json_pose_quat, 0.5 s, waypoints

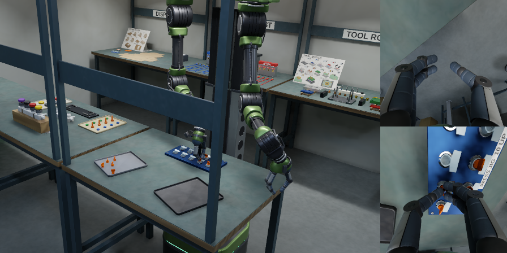R 280 101 870, -11 2 -99, -98 -18 10, 0, tips 0 -8 145, 12 8 147, -12 6 147. L 379 580 912, 0 0 -100, -75 66 0, 24, tips 0 21 145, 12 -20 147, -12 -20 146. Base. Camera 1707 1076 1727, -75 -55 -37, -60 80 4
{"right": {"position": [0.280, 0.101, 0.870], "rotation": [0.027, 0.766, -0.640, -0.049], "gripper": 0.000, "thumb": [0.000, -0.008, 0.145], "index": [0.012, 0.008, 0.147], "middle": [-0.012, 0.006, 0.147]}, "left": {"position": [0.379, 0.580, 0.912], "rotation": [0.001, -0.411, 0.912, 0.000], "gripper": 0.024, "thumb": [0.000, 0.021, 0.145], "index": [0.012, -0.020, 0.147], "middle": [-0.012, -0.020, 0.146]}, "base": [0.000, 0.000, 0.000]}

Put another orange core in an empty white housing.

{"right": {"position": [0.279, 0.101, 0.867], "rotation": [0.038, 0.766, -0.641, -0.040], "thumb": [0.000, -0.002, 0.143], "index": [0.012, 0.003, 0.145], "middle": [-0.012, 0.002, 0.145]}, "left": {"position": [0.379, 0.580, 0.911], "gripper": 0.023, "thumb": [0.000, 0.020, 0.145], "index": [0.012, -0.021, 0.147], "middle": [-0.012, -0.018, 0.146]}}
